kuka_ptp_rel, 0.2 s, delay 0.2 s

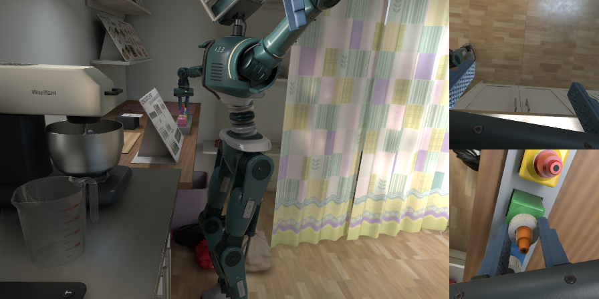R joints 98 132 -108 94 -96 78 -140, 82 -664 970, 0 0 -100, 97 23 0, 32. L joints 27 141 -28 80 -63 115 -59, 143 608 1382, -29 13 -95, 42 91 0, 110. Torso joints 496. Base. Camera 533 1240 1321, -34 -89 -30, -94 34 5

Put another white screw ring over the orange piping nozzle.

R: PTP_REL {A1 0.78, A2 0.07, A3 0.07, A4 0.07, A5 -0.80, A6 0.90, A7 24.13}
R: GRIP(22.0)
L: PTP_REL {A1 -0.18, A2 0.09, A3 0.18, A4 -0.19, A5 0.07, A6 0.13, A7 -0.07}
SET_torso({t1 -1.2})
